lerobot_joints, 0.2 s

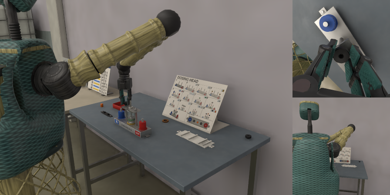R joints 125 42 43 125 -78 -59 54, 596 -177 166, -1 0 -100, 25 -97 0, 28. Torso joints 728. Base. Camera -678 -1042 668, 83 47 -30, 48 -88 -4
{"j1.pos": 125.3, "j2.pos": 42.2, "j3.pos": 43.5, "j4.pos": 124.7, "j5.pos": -78.3, "j6.pos": -59.3, "j7.pos": 54.4, "grip.pos": 25, "t1.pos": 728.4, "forward.pos": 0.0, "left.pos": 0.0, "turn_left.pos": 0.0}

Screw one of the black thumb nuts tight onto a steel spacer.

{"j1.pos": 126.7, "j2.pos": 40.8, "j3.pos": 41.7, "j4.pos": 124.6, "j5.pos": -77.6, "j6.pos": -58.1, "j7.pos": 80.3, "grip.pos": 20, "t1.pos": 728.3, "forward.pos": 0.0, "left.pos": 0.0, "turn_left.pos": 0.0}
